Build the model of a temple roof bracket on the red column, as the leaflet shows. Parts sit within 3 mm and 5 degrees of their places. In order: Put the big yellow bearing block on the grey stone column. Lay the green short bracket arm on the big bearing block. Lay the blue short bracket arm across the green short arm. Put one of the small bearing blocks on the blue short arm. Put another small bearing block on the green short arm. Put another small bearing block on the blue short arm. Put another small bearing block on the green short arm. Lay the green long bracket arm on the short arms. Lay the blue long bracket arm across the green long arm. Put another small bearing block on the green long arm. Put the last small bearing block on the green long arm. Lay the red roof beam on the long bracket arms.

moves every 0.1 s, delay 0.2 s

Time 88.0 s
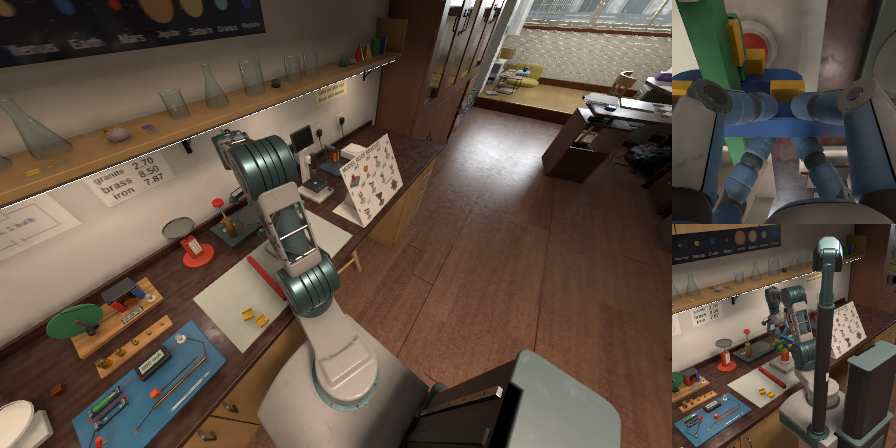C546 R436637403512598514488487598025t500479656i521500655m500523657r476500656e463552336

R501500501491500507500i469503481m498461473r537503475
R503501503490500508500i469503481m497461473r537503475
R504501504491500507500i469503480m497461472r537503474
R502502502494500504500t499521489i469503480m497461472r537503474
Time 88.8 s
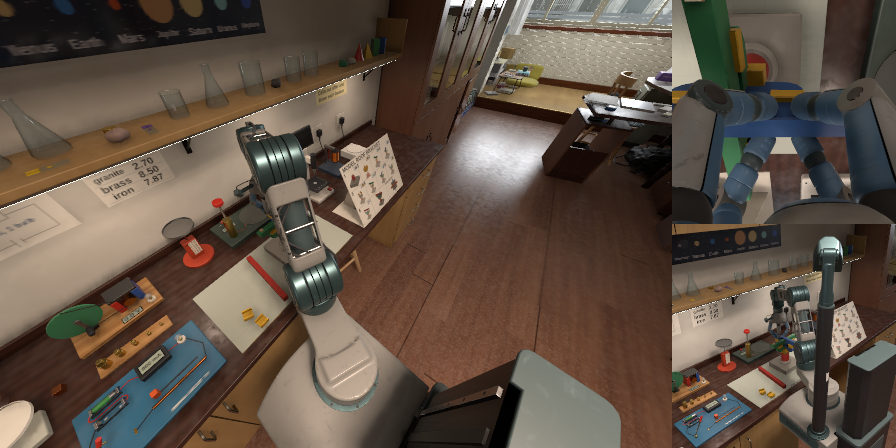C546 R436639403501600499489501599025t500479656i522500655m500523657r476500656e467554342

Rt499520489i469503481m497460472r537503474
Rt499520489i469503481m497460472r537503474
Ri469503481m497460472r537503474
Rt499519490i471503482m497462474r536503476
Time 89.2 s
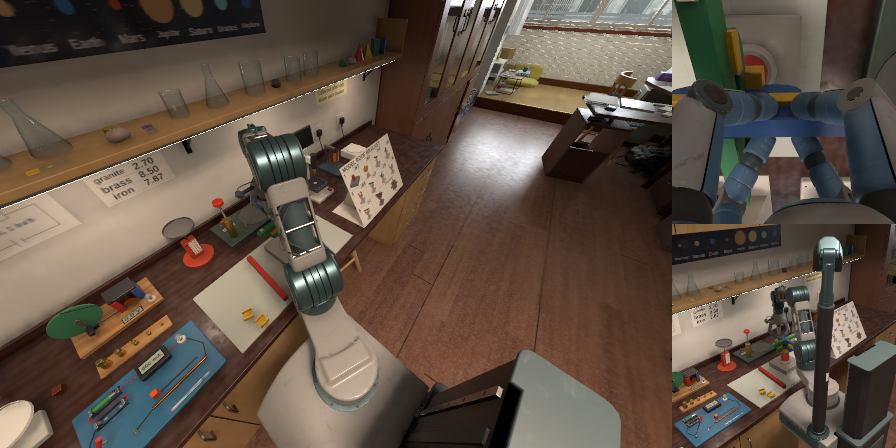C546 R436640404501600499489501599025t500479656i522500655m500523657r476500656e467554343

Rt500510496i485502493m498480490r519502491
Rt500499500i501500500m500501500r499500500
R500499500t500498500i502500500m500502500r498500500
Rt500496500i504500500m500504500r496500500
R500499500t500492500i508500500m500507500r493500500
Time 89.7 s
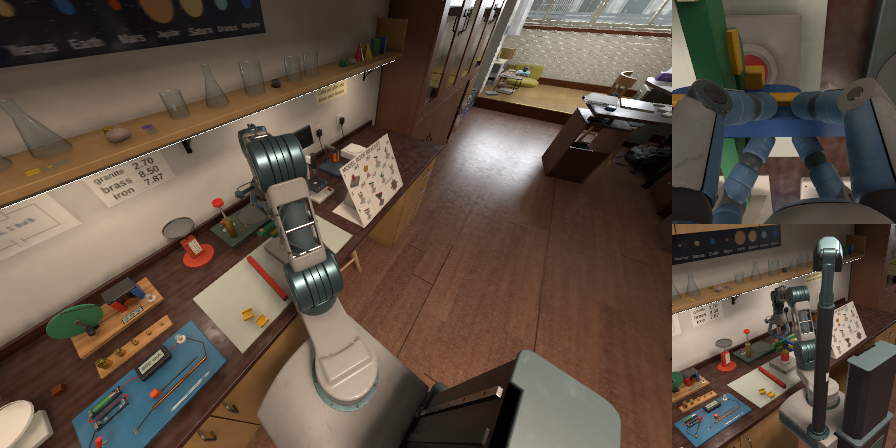C546 R436640404501600499489501599029t500477656i523500656m500525657r474500657e467554343

R500498500t500490501i510500501m500508500r492500500
R500492500i507500501m500506500
R500484500t500497501i503500501m500502500r499500501
R499475497
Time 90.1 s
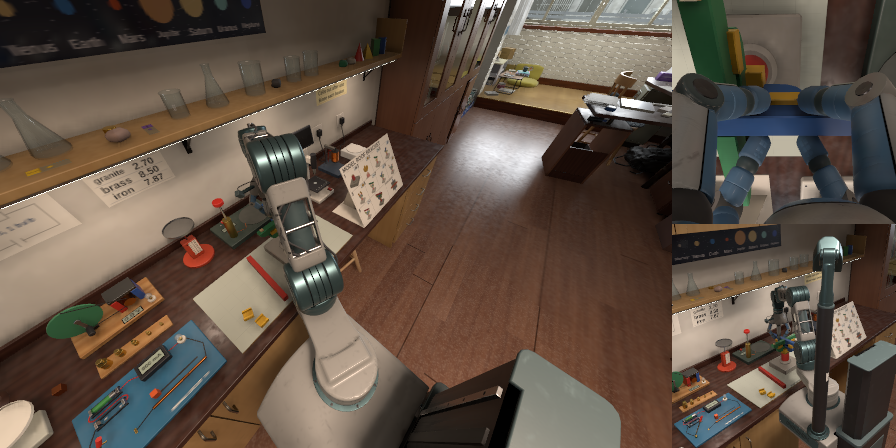C546 R436639404501600499489501599046t500468657i532500656m500533657r466500657e467554342

R498469491500499500500m500499500r500500501
R496474477500497500500t500503499i496500499m500495499r504500499
R493487461500496500500t500511496i484500495m500483494r516500494
R492498452500496500500t500504499i495500499m500494498r507500498
